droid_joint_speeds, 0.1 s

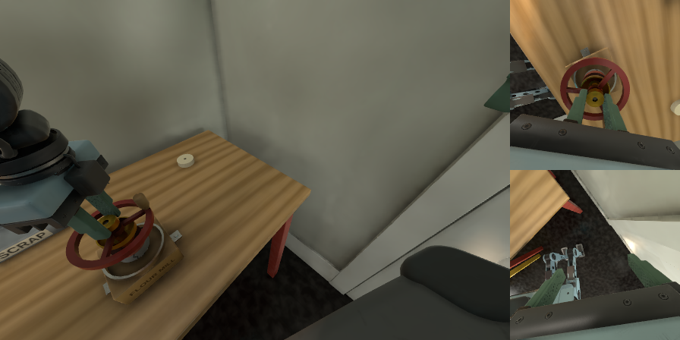R joints 56 131 11 112 -40 104 -156, 299 -399 344, 0 0 -100, 0 -100 0, 110. L joints 162 36 -112 113 -61 80 149, 446 147 159, 0 0 -100, 98 -18 0, 28. Torso joints 303. Base. Camera 223 -29 409, 69 -26 -68, -35 -93 0

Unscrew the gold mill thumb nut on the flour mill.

[0.00, 0.00, 0.00, 0.00, 0.00, 0.00, 0.00, 0.00, -0.31, 0.09, 0.39, 0.00, -0.19, 0.27, -2.06, 0.63, 0.000, 0.000, 0.000, 0.00]
